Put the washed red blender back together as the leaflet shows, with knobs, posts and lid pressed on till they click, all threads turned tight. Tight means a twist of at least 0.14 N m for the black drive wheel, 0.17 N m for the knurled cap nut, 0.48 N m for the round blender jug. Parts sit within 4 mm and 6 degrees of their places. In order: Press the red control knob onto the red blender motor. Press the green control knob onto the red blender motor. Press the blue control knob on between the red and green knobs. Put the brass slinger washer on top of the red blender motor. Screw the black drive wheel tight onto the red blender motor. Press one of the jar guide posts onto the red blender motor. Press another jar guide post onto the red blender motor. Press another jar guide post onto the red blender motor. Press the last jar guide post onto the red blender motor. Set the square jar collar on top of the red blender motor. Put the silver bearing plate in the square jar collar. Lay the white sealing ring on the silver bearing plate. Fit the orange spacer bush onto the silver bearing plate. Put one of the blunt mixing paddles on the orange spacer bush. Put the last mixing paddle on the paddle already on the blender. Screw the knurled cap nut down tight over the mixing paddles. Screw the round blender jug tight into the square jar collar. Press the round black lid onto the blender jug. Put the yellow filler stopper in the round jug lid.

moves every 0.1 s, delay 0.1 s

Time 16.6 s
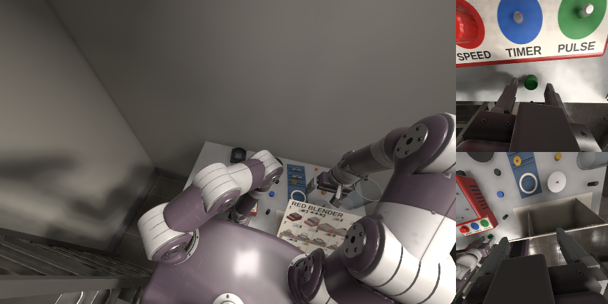C554 R591665316499600500596501473094e573549283 L512738305500600500591500458054e526613314

L499513499
L499508499
hold
hold
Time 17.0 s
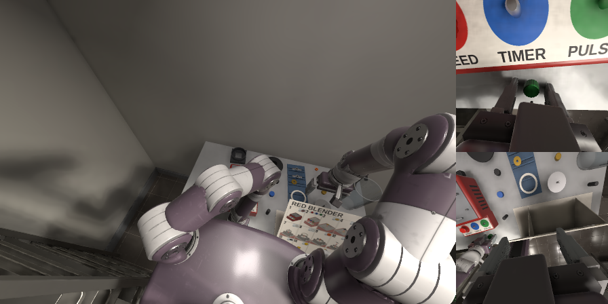C554 R591665316499600500596501473094e573549283 L512742305500600500591500458054e526617314

L499499500
L499498500
L499491500
L499484499
L499483499
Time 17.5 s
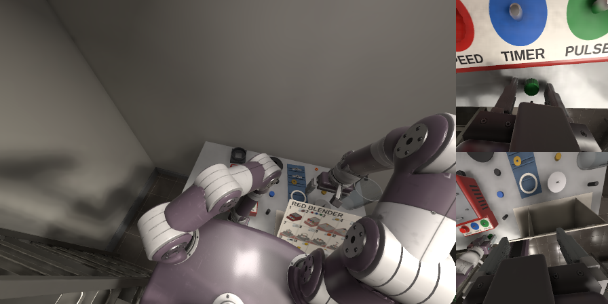C554 R591665316499600500596501473094e573549283 L512738305500600500591500458054e525613314

L499486499
L499492500
hold
hold
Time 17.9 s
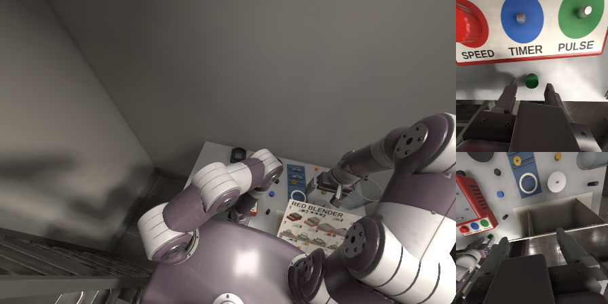C554 R591665316499600500596501473094e573549283 L512735305500600500591500458054e525609314

L499499499
L499500499
L499507499
L499514499
L499515499
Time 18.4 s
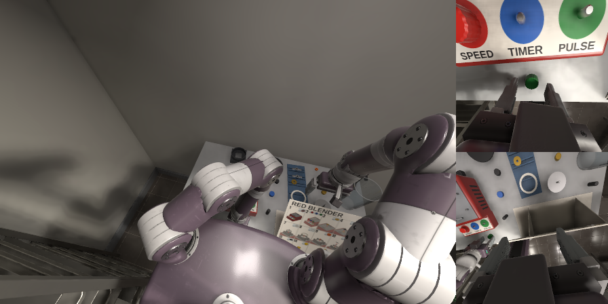C554 R591665316499600500596501473094e573549283 L512737305500600500591500458054e525613314

L499513499
L499508499
hold
hold
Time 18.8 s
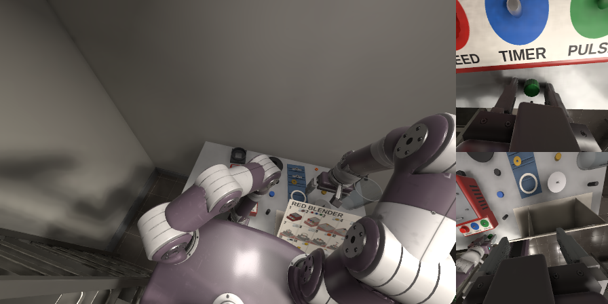C554 R591665316499600500596501473094e573549283 L512742305500600500591500458054e525617314

hold
L499491500
L499483500
L498482499
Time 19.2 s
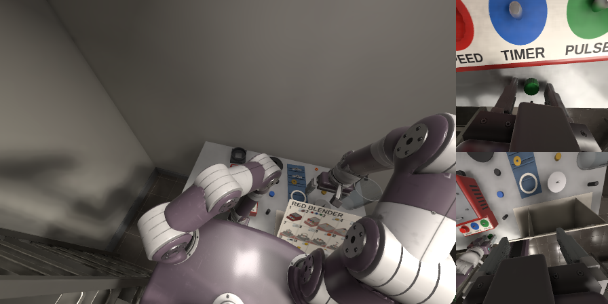C554 R591665316499600500596501473094e573549283 L512738305500600500591500458054e525613314

L499486499
L499492499
hold
hold
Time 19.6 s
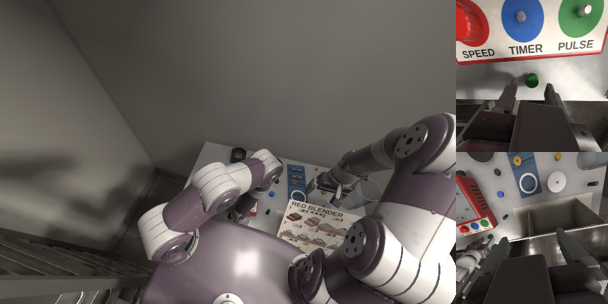C554 R591665316499600500596501473094e573549283 L512734305500600500591500458054e525609314

hold
L500507500
L500515500
L499516500500500499500
L499513500
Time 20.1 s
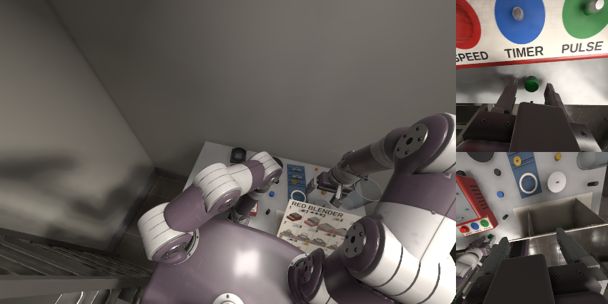C554 R591665316499600500596501473094e573549283 L512739305500600500591500458054e525614314

L499508499
hold
L499499499500500500500
L499499500
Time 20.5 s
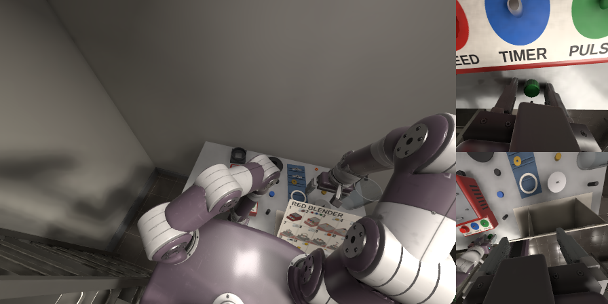C554 R591665316499600500596501473094e573549283 L512742305500600500591500458054e525616314

hold
L499498500
L499491499
L499484499
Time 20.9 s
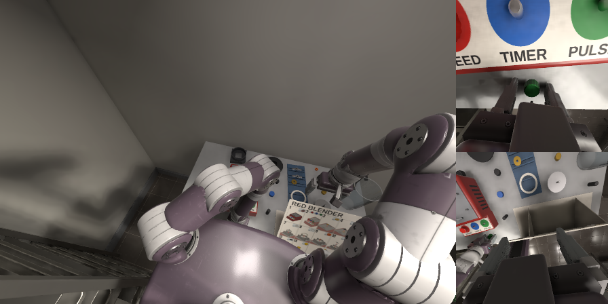C554 R591665316499600500596501473094e573549283 L512740305500600500591500458054e525615314

L499483499
L499486499
L499492499
hold
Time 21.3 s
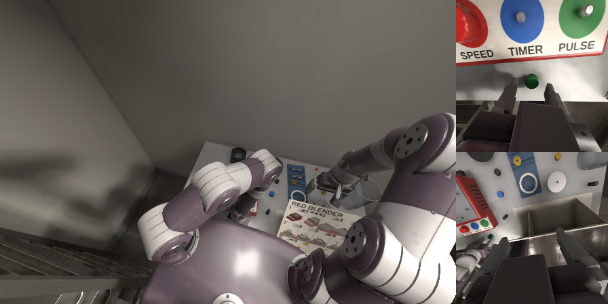C554 R591665316499600500596501473094e573549283 L512734305500600500591500458054e525609314

hold
L499507500
L499515500
L499516500
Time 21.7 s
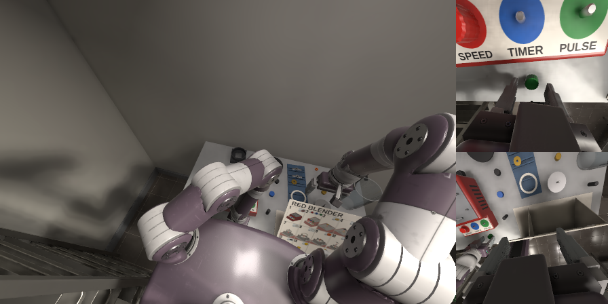C554 R591665316499600500596501473094e573549283 L512739305500600500591500458054e525613314

L499513499
L499508499
L499502500500500500500
hold
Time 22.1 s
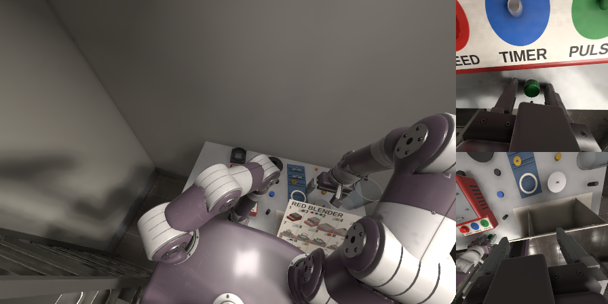C554 R591665316499600500596501473094e573549283 L512742305500600500591500458054e525616314

hold
L499491499
L499483499
L499483499
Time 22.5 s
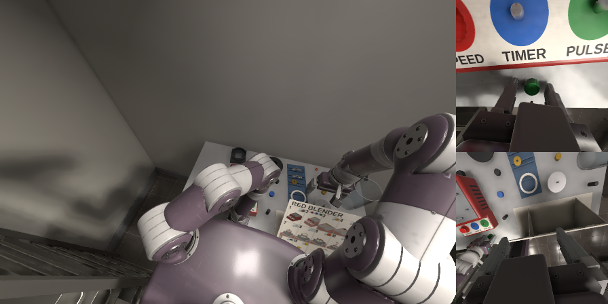C554 R591665316499600500596501473094e573549283 L512738305500600500591500458054e525613314

L499486499
L499492499
hold
hold
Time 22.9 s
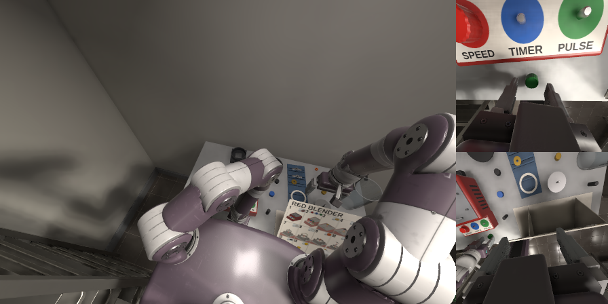C554 R591665316499600500596501473094e573549283 L512734305500600500591500458054e525609314

L499507499
L499514499
L499516499
L499514499
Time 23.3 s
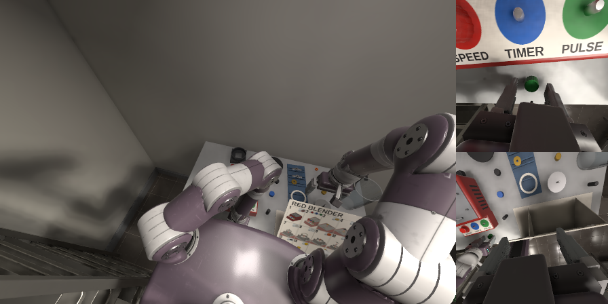C554 R591665316499600500596501473094e573549283 L512739305500600499591500458054e525614314

L499508499
hold
hold
L499491500
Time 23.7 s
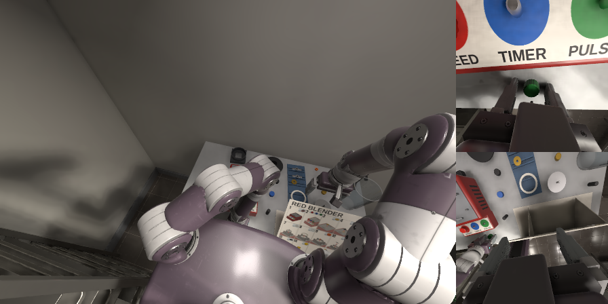C554 R591665316499600500596501473094e573549283 L512741305500600500591500458054e525616314

L499483500
L499482500
L499486499
L499492499
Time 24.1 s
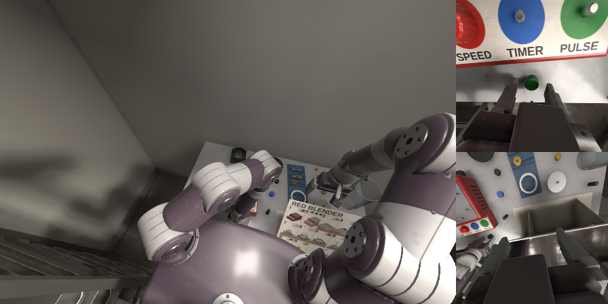C554 R591665316499600500596501473094e573549283 L512735305500600500591500458054e525610314

hold
hold
L499507499
L498515499
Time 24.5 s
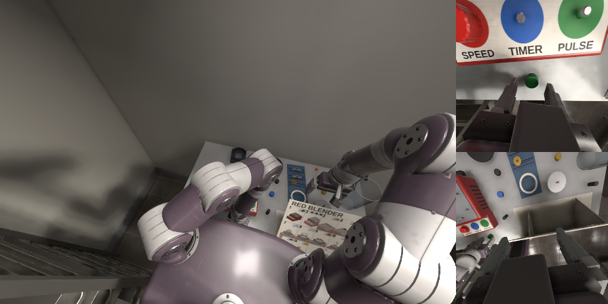C554 R591665316499600500596501473094e573549283 L512736305500600500591500458054e525610314

L498516500
L499513500
L499508499
hold
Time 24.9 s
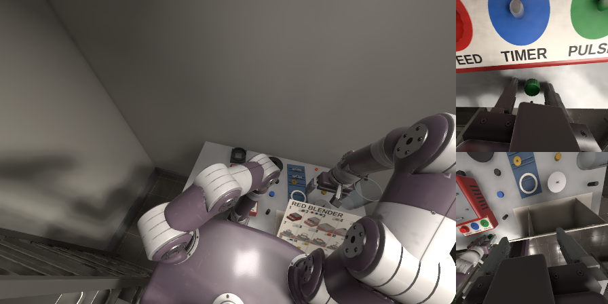C554 R591665316499600500596501473094e573549283 L512742305500600499591500458054e525616314

hold
hold
L499499500500500500460
L499499500500500500460
L499499500500500500460
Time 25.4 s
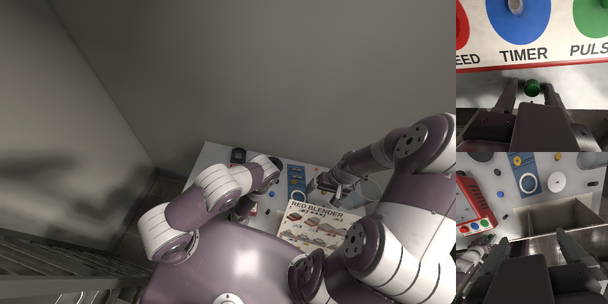C554 R591665316499600500596501473094e573549283 L512742305500600499591500458039e525616314

L499500499500500500471
hold
hold
L499493500
L500481500
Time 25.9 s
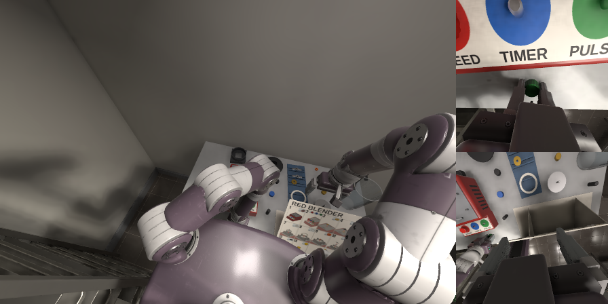C554 R591665316499600500596501473094e573549283 L512740305500600499591500458028e525615314

L503466503
Re500500499 L507452509e498450504
L515450520
L525459532
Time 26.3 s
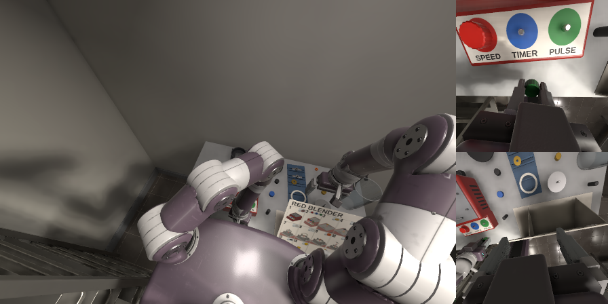C554 R591665316499600500596501473094e573549283 L516723310500600500591500458028e523596316

L526473533
L518487524
L512497515
L509499511
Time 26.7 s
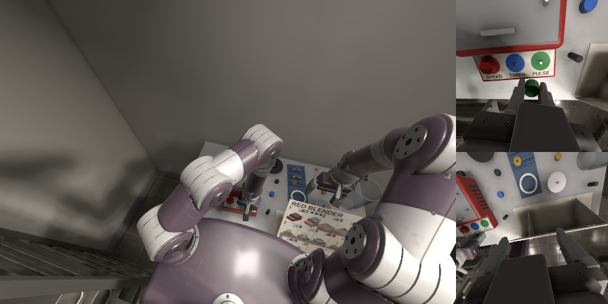C554 R591665316499600500596501473094e573549283 L524716320500600499591500458028e521589318

L509499512
L509499512
L509500511
L506505508500499499500
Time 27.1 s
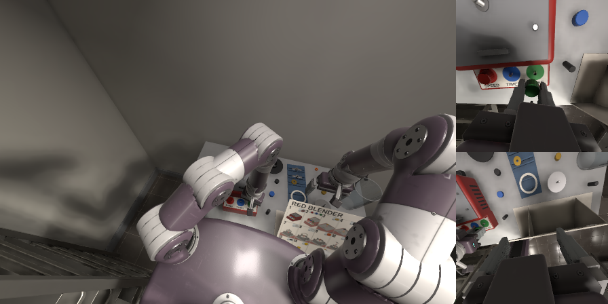C554 R591665316499600500596501473094e573549283 L529716326499600500591500458028e521589320

L503510505
L501508503
L500503501
Le504501504
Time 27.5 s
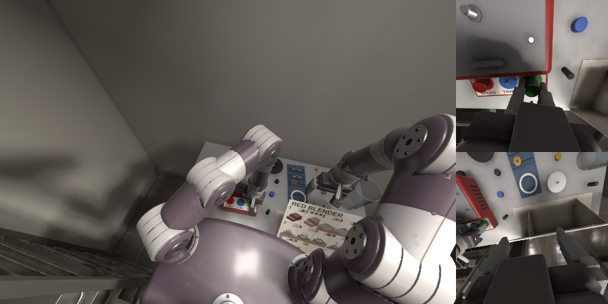C554 R591665316499600500596501473094e573549283 L530719327500600500591500458028e522593321

Le504500504
Le504499504
Le504499504
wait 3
L500501500
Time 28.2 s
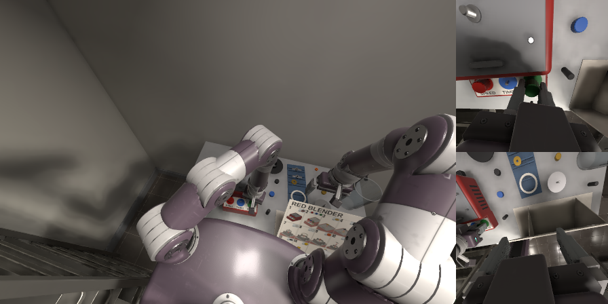C554 R591665316499600500596501473094e573549283 L530719327500600500591500458028e522593321

L501502501
L500503500
L500503500
L500504500
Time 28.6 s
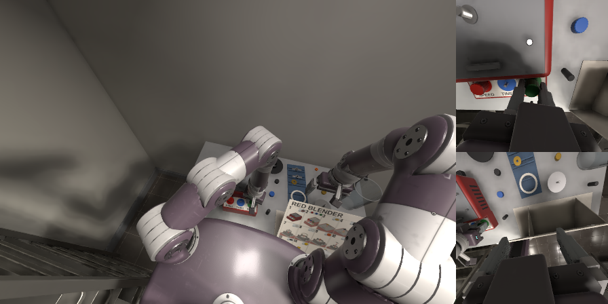C554 R591665316499600500596501473094e573549283 L531721328500600500591500458028e522595321

L499504500
L498504499
L499505500
L500506500
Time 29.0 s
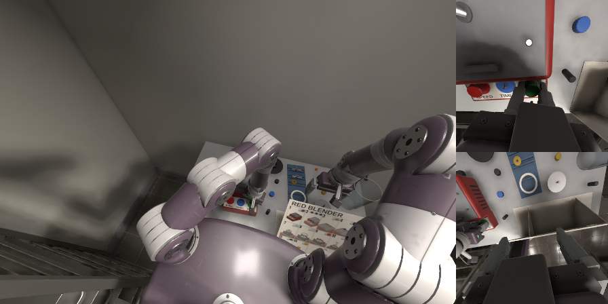C554 R591665316499600500596501473094e573549283 L531723328500600499591500458028e522597322

L500505500
L500505500
L500506500
L499508500
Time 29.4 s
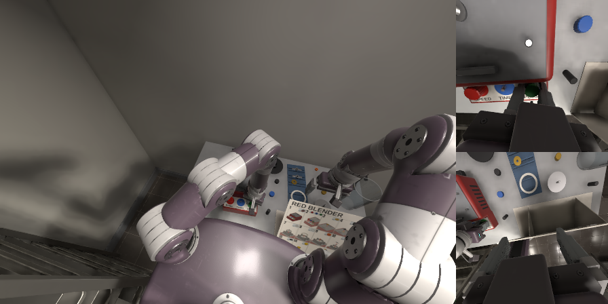C554 R591665316500600500596501473094e574549284 L531724328500600500591500458028e523598322

L499510500
L500512500
L500514500
L500516500
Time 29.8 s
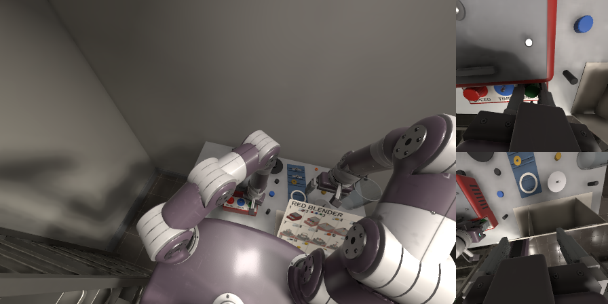C554 R591665316500600500596501473094e574549284 L531725329501600500591500458029e523599323

R500500501 L500500500
L500500501500500500500
hold
hold
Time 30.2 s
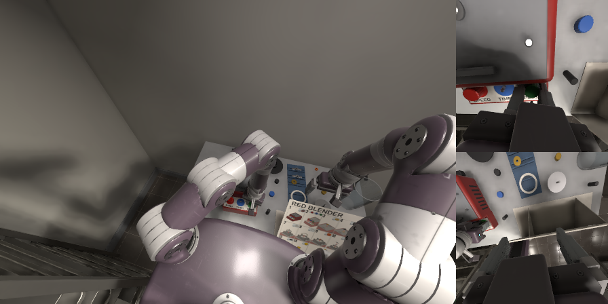C554 R591665316499600500596501473094e573549283 L530725328500600500591500458028e522598321

hold
hold
L499499500
hold
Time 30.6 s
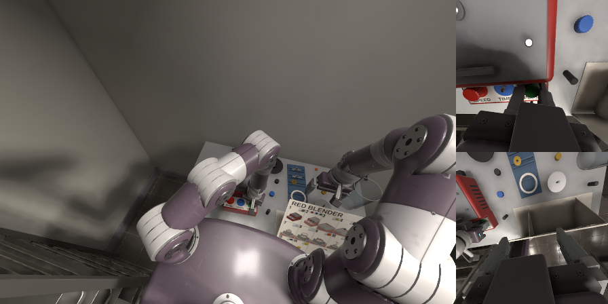C554 R591665316499600500596501473094e573549283 L531725328500600500591500458028e522598322

hold
hold
L499499500500500500511
hold
hold
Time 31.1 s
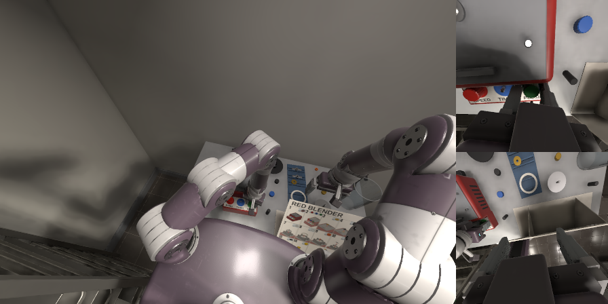C554 R591665316499600500596501473094e573549283 L531725328500600500591500458039e522598322

L499500499
R497502501500500500460 L499495499
R491509507 L499484500
R484518515e499506508 L499471501e499472500
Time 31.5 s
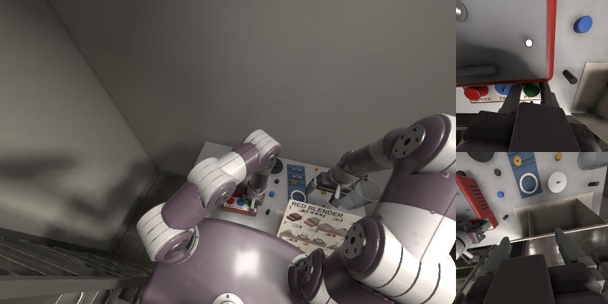C554 R589667317499600500596501473058e573551285 L531722328500600500591500458039e522595321

R478528524e497511510 L496457501e494458497
R473536529 L487451502
R469540532 L472457506
R469541532 L458469509
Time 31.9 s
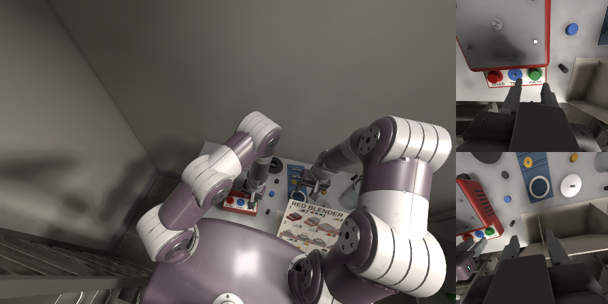C554 R578682329500600499596500473054e569563299 L525703330501600500591499458039e515577321

R471542530 L447479512
R473545528 L441483513
R476548524 L439485512
R480551520 L440485512
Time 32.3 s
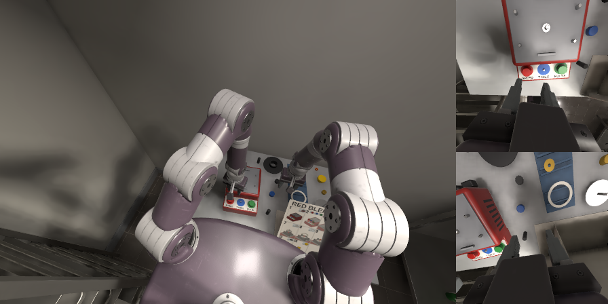C554 R568702341500600499596500473054e564582312 L502695335501600500591500458039e497568328

R484554516 L441484513
R489554511 L441483515
R493550507 L441482516
R496542503 L443482515
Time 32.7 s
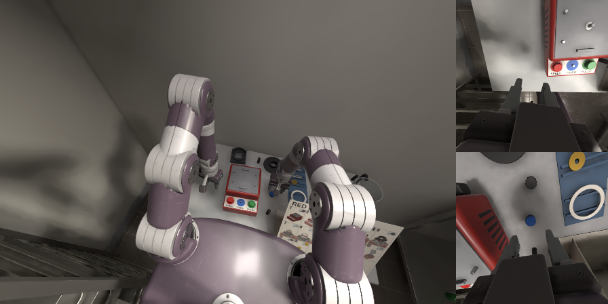C554 R563725346500600499596500473054e561604320 L476689340501600500591499458039e474562332

R499530500 L447483514499500501500
R500517500 L455485513
R501507500e501505507 L469488510
R501501499 L481493505
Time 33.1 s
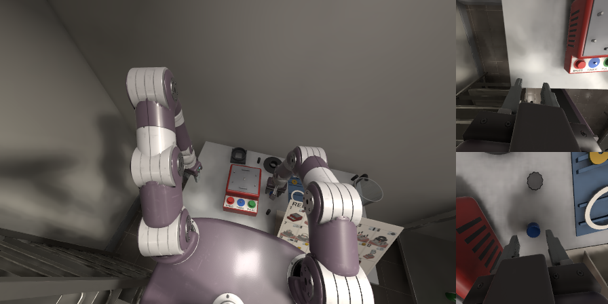C554 R563735347500600500596500473054e561613322 L457684346501600499591499458039e459558331

L492498501
L498499499
hold
hold
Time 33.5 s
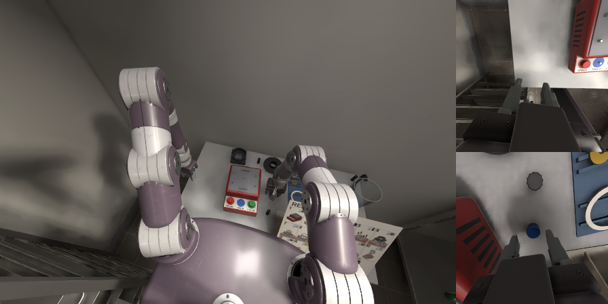C554 R562735347500600500596500473054e561613322 L455684346500600499591499458039e457558331

hold
hold
R501499499 L502500499
R502499499
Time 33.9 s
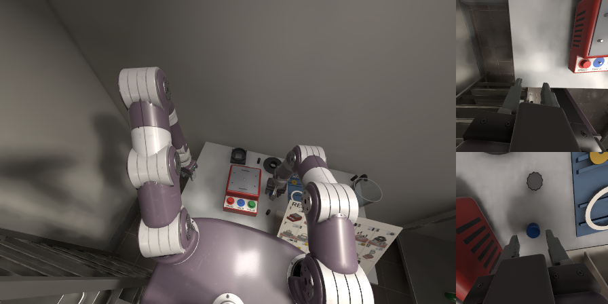C554 R563735347500600500596500473054e561613322 L456684346500600499591500458039e457558331

L501499498
hold
hold
R502507501
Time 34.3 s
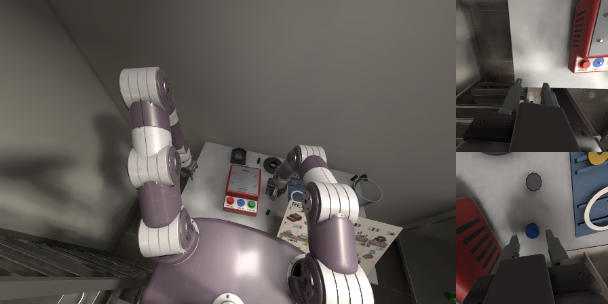C554 R563735347500600500596500473054e561613322 L456684346500600499591500458039e457558331

R503514503
R503515502
R501513500
R500508499
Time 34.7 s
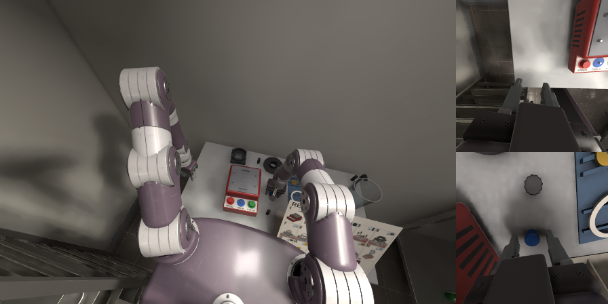C554 R564742348500600500596500473054e562620322 L456684346500600499591500458039e457558331

hold
hold
R500499499500500500460
R501499499500500500460
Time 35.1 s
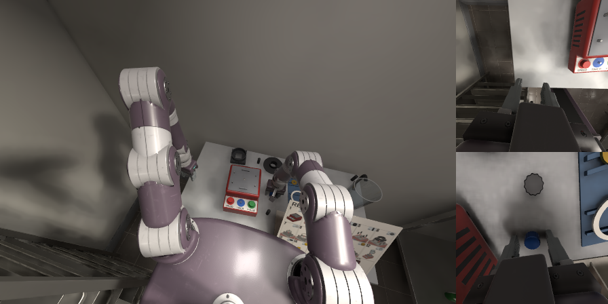C554 R564742348500600500596500473039e562620322 L456684346500600499591500458039e457558331

R501499499500500500461
hold
R500497499
R500486499
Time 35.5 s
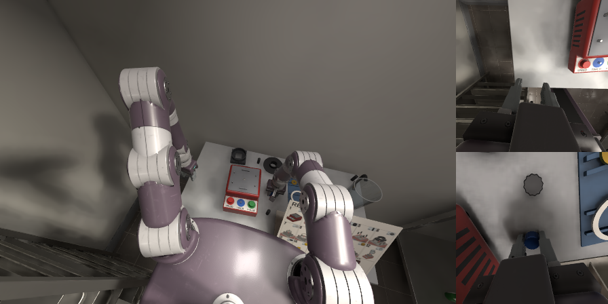C554 R564742348500600500596500473029e562620322 L456684346500600499591500458039e457558331

R499473498
R497457495500499500500
R494445491500498500500
R488444481499498500500
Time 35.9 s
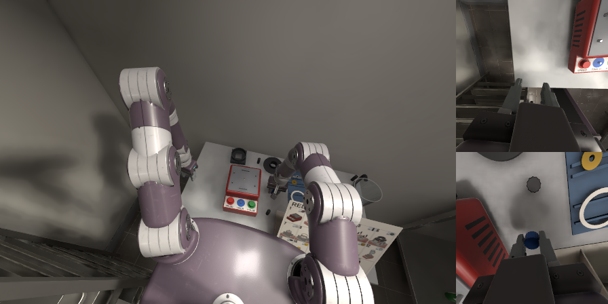C554 R562725346500600501597500474029e561602321 L456684346500600499591499458039e457558331

R480451470499498500500
R471466461499498500500
R462481457499498500500
R451489465499498501500
